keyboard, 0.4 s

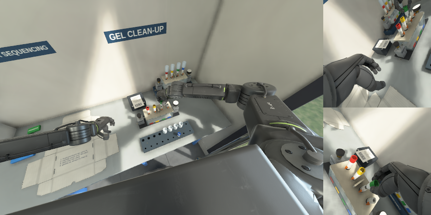R 0 552 414, 0 100 0, -67 0 75, 12, tips 13 26 104, 21 50 105, 6 51 105, -8 35 47, -18 35 42. L -276 550 234, 0 100 0, -6 0 -100, 28, tips 13 -19 105, 20 -60 106, 5 -60 105, -8 -34 55, -18 -33 50. Base. Head -14 56. Camera 1533, 0 83 56, 100 0 0

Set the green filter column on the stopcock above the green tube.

R> f7 s1 i1 l1 x12
